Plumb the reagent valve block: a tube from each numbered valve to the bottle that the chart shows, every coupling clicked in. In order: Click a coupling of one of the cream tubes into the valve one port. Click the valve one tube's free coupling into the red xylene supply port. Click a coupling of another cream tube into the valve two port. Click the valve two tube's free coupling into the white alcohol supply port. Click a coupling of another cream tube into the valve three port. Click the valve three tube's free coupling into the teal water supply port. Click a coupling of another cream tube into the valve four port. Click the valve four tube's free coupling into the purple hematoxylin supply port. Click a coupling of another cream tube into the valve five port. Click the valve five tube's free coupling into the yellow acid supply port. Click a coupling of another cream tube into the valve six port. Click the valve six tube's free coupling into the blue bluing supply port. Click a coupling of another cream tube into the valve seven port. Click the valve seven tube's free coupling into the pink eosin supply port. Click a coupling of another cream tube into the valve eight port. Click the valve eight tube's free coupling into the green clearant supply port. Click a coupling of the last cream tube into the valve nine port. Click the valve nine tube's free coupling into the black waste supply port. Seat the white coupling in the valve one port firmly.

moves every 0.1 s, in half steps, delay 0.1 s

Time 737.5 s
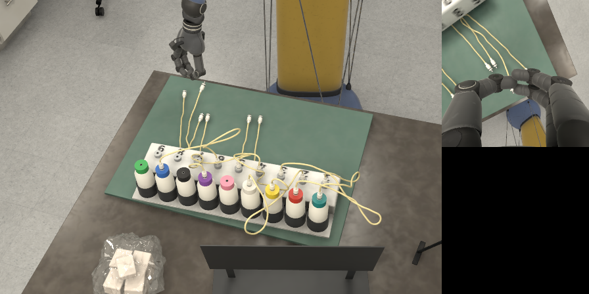C550 R441849616481597482445505583000t500492656i515503658m485506657e380730695

R506484489475552487500t500510494i500491496m500493497
R504490494483534492500i500493496
Rt500510494
Rt500509495i500495497m500495498
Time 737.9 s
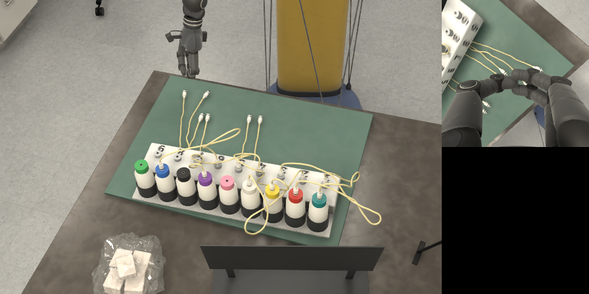C550 R442848614481595475468518593000t500493656i515502658m485504657e378732697

R503496503500500500500t500508495m500496498
Rt500504498i500498499m500499500
Rt500500499i500501500m500501501
Rt500498501i500503502m500503502
Rt500497500i500503501
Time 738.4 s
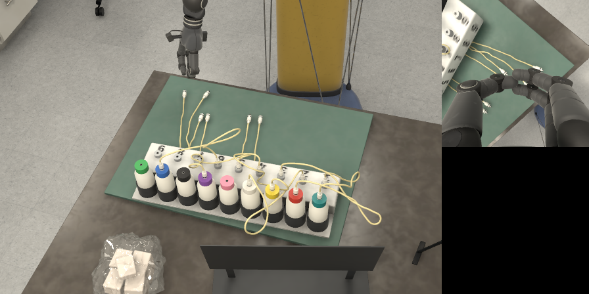C550 R442847614481595475468518593000t500492657i515505658m485506658e378732697

R503498503500498500500t500498500m500502501
R512506512504492500500t500495501i500506501m500505501
R522516521509482500500t500489501i500512501m500511501
R526520526515470500500t500485502i500516501m500515501
